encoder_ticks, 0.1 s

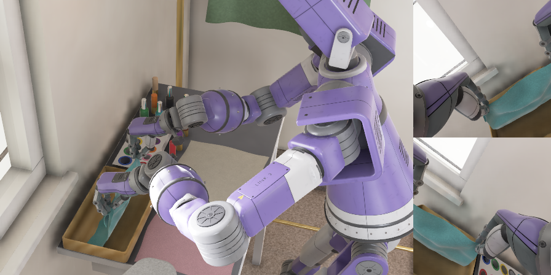R joints 51 10 -49 102 -7 -83 51, 535 12 152, 24 0 -97, 97 0 24, 0, tips 15 34 124, 21 49 125, 4 47 126, -13 47 121. L joints 84 59 -91 113 19 -56 80, 533 212 151, 24 0 -97, -97 0 -24, 0, tips 18 -37 124, 22 -51 126, 4 -45 124, -13 -47 122. Torso joints 495. Base. Camera 63 1243 1281, 17 -76 -63, -97 -25 4
2623,2158,1489,3207,1968,1102,2624,0,15,34,124,21,49,125,4,47,126,-13,47,121,3007,2715,1013,3336,2262,1410,2954,0,18,-37,124,22,-51,126,4,-45,124,-13,-47,122,495,0,0,2048

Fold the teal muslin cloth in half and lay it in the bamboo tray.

2640,2166,1479,3270,1947,1061,2625,0,17,47,120,20,40,121,4,42,123,-13,47,121,3040,2747,1011,3399,2236,1384,2977,0,17,-49,119,20,-41,122,5,-42,123,-13,-47,122,495,0,0,2048
